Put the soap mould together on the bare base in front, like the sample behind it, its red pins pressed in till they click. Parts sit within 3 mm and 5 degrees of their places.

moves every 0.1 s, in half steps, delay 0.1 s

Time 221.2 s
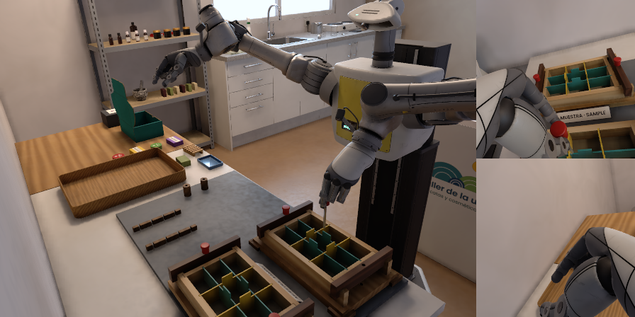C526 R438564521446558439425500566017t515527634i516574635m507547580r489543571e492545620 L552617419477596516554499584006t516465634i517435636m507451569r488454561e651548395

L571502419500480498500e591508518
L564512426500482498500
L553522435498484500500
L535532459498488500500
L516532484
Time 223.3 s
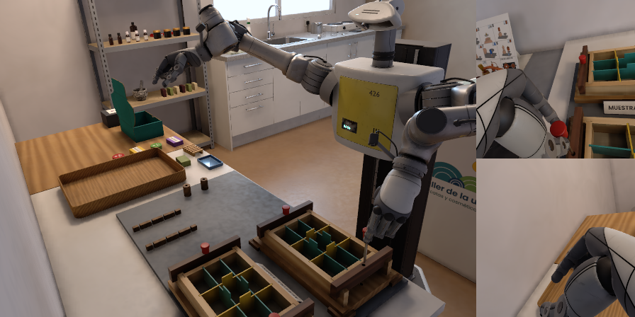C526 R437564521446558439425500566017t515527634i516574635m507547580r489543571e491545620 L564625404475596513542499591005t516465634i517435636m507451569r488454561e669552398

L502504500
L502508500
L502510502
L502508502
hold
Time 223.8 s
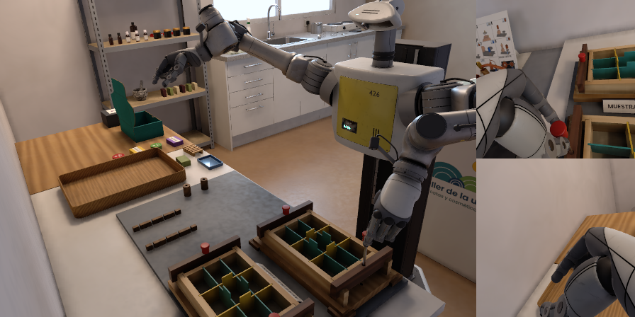C526 R437564521446558439425500566017t515527634i516574635m507547580r489543571e491545620 L564627403474596513542499591005t516465634i517435636m507451569r488454561e669553398

hold
hold
hold
L502508502
L502520502
L502526502
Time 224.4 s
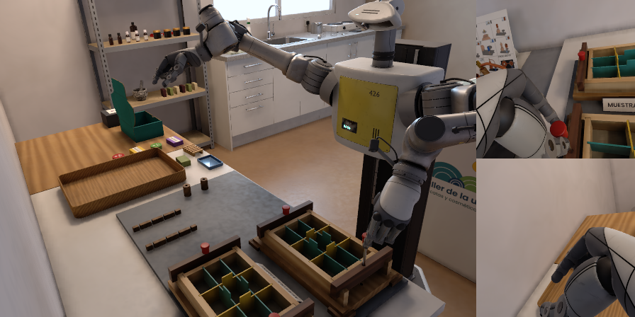C526 R438564521446558439425500566017t515527634i516574635m507547580r489543571e491545620 L564630403474596513542499591005t516465634i517435636m507451569r488454561e668553397

L502528502
L502522502
L502516500
L502508500
hold
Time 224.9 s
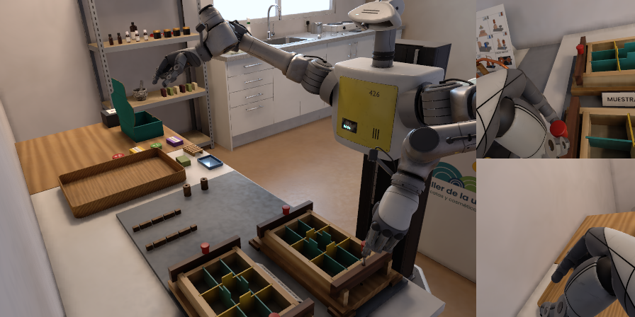C526 R438564521446558439425500566017t515527634i516574635m507547580r489543571e491545620 L564635404474596513543499590005t516464634i517435636m507451569r488454561e666555396

hold
L502498500
hold
hold
L502500502
L502498502
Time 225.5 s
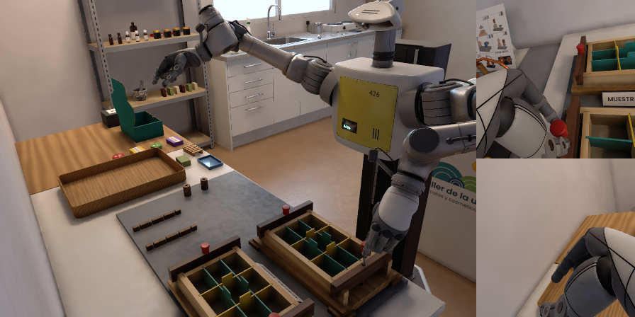C526 R437564521446558439425500566017t515527634i516574635m507547580r489543571e491545620 L564634403474596513542499591005t516465634i517435636m507451569r488454561e666555396

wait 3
Lt502493498i501507498
Lt501497499i501503499
Lt500501500i500499500
hold
hold
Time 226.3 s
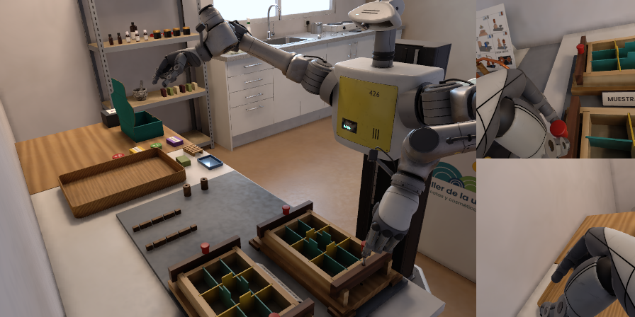C526 R437564521446558439425500566017t515527634i516574635m507547580r489543571e491545620 L564634403474596513542499591007t516466634i517434636m507451569r488454561e666555396

Lt500501500i500499500
Lt500502500i500498500
Lt499506500i499494500m500500501r500500501
Lt499506500i499493499m500499504r500502505
Lm499501507r501503507
Lt500501500i500498500m499501504r501502507
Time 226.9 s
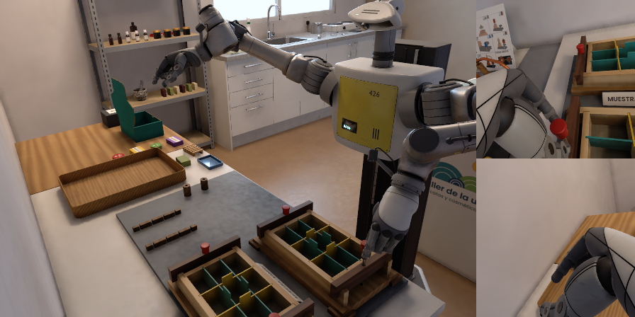C526 R437564521446558439425500566017t515527634i516574635m507547580r489543571e491545620 L564634403474596513542499591017t515472634i516427635m507451572r489456564e666555396

L502490502m500500503r500500505
L502478502m500500502
L502466502r500500502
L502462502m500500502
L505468511500500502500m500500502
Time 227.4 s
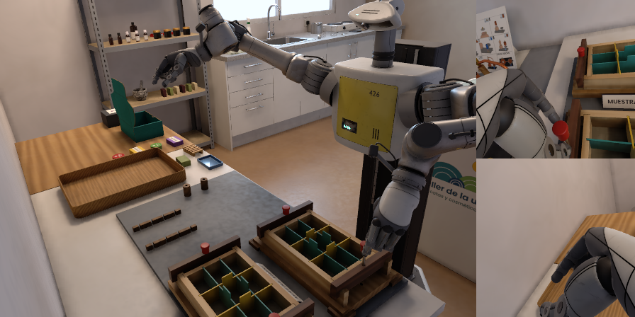C526 R437564521446558439425500566017t515527634i516574635m507547580r489543571e491545620 L564630404474596513542499591017t515472634i516426636m507452577r489457571e668554397

L510480521m500500502
L513494528498500500500m500500502
L511502527
L508510519m500500502
L505514511
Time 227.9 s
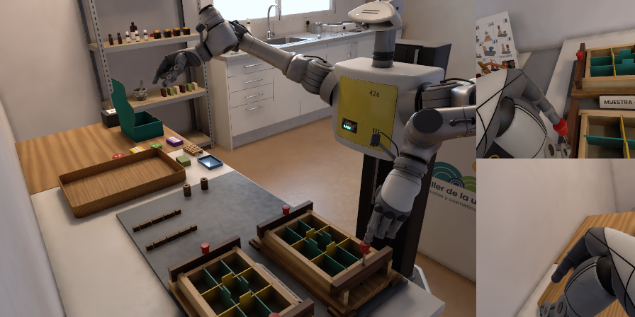C526 R438564521446558439425500566017t515527634i516574635m507547580r489543571e491545620 L566627409474596512542500591017t515472634i516426636m507452579r489457571e669553398

L504520502
L502526500
L502528500
L502530502
L502536502i499494501
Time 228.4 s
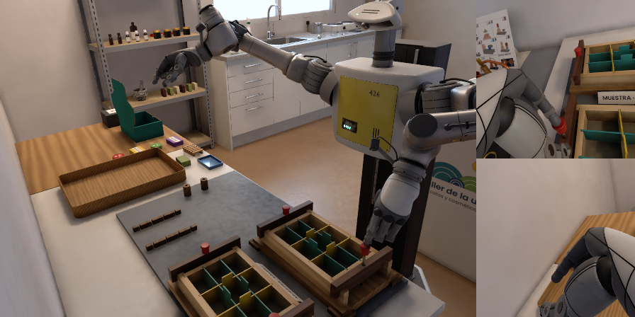C526 R438564522446558439425500566017t515527634i516574635m507547580r489543571e491545620 L567632409473596512542501591015t515472634i517430634m507453580r489457571e668554397

L502536500i499494501
L502532500502500500500i499494502
L502530502i499494502
L502524502i498494502
L502520502
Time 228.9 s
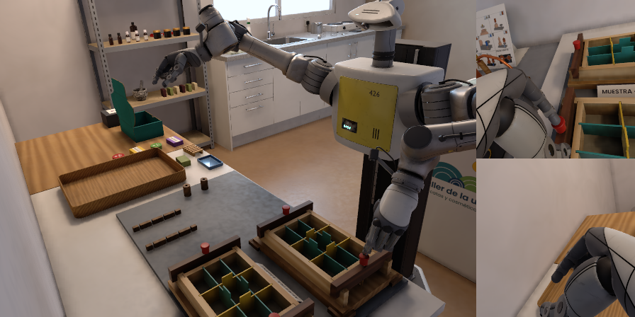C526 R438564521446558439425500566017t515527634i516574635m507547580r489543571e491545620 L567638409473596512542501591016t515472634i517427635m507452581r489457571e665556395

L502516500
hold
Li499494501
hold
Li499493501
L502494502502500498500
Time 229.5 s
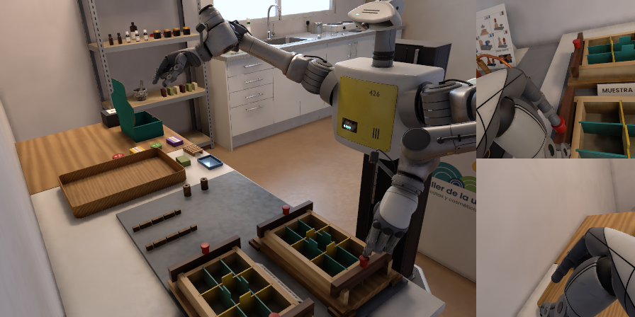C526 R438564522446558439425500566017t515527634i516574635m507547580r489543571e491545620 L567638409473596511542502591016t515472634i516428635m507452581r489457571e665556395

L502460502502500500500t500501500i499492501
L503424490501492506500t499504500i500492500
L508404481503484510500t499507500
L511410471506476515500t499509500i501496499
L512428463508472519500
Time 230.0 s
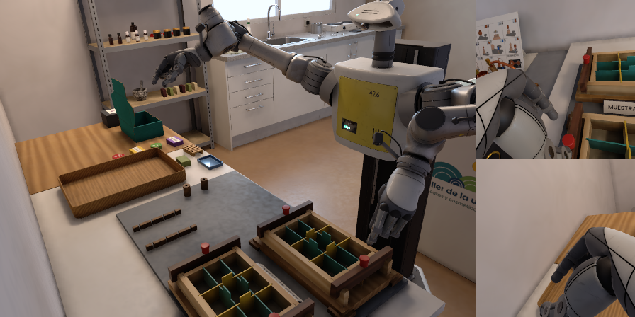C526 R438564521446558439425500566017t515527634i516574635m507547580r489543571e491545620 L568621406466593510533502594028t514479634i516417636m507452581r489457571e674553400

L510446459508468521500
L510458459506468521500
L510466461504468521500
L510472463502468520500
L510478463500468520500
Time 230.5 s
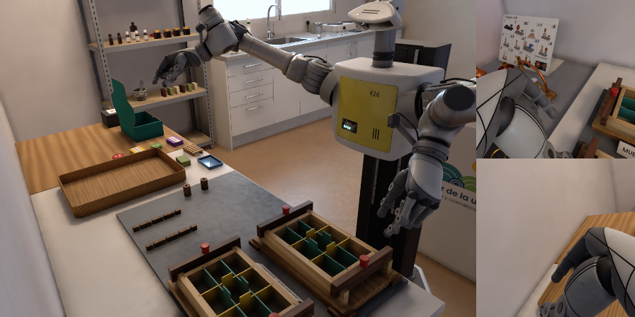C526 R437564521446558439425500566017t515527634i516574635m507547580r489543571e491545620 L569610395448585502505500600032t513482634i516416635m507452581r489457571e681552404

L510482463500468520500
L510484463498468522500
L508486463496468522500
L508490463496468520500
L508494465496468520500
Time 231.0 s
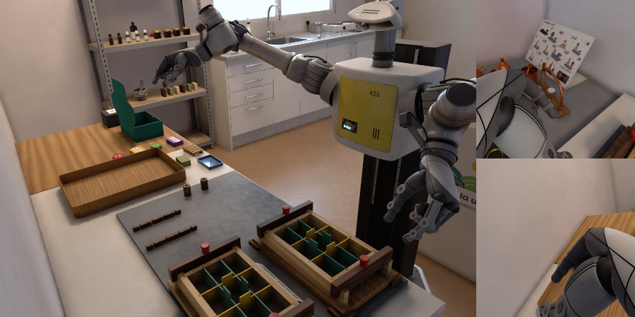C526 R438564521446558439425500566017t515527634i516574635m507547580r489543571e491545620 L571606384434574485477500597032t513482634i516416635m507452581r489457571e681553404

L508498467494470519500
L507500469492472517500e473496487
L506500479495480513500
L503498492497490506500
hold
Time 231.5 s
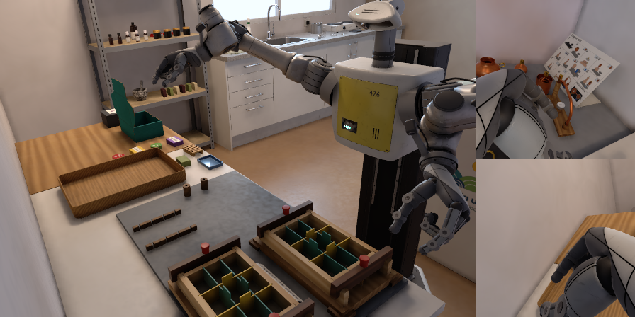C526 R437564521446558439425500566017t515527634i516574635m507547580r489543571e491545620 L572606376430564468458500591032t513482634i516416635m507452581r489457571e678552402

hold
hold
hold
hold
hold
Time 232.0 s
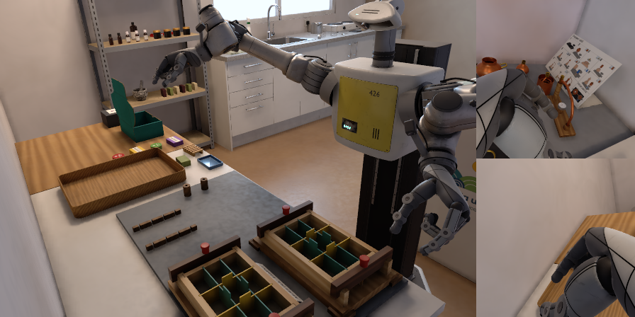C526 R437564521446558439425500566017t515527634i516574635m507547580r489543571e491545620 L572606376430564468458500591032t513482634i516416635m507452581r489457571e677552402

hold
hold
L502498500
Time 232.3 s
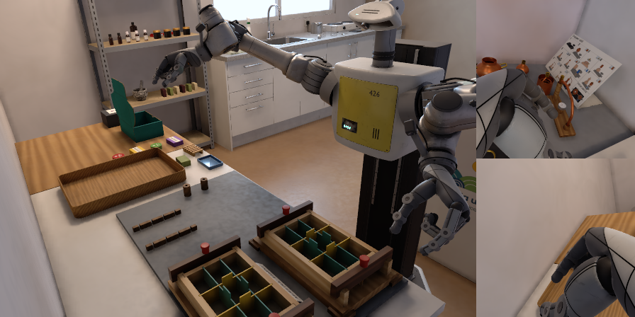C526 R437564521446558439425500566017t515527634i516574635m507547580r489543571e491545620 L572606376430564468458500591032t513482634i516416635m507452581r489457571e677552402

done
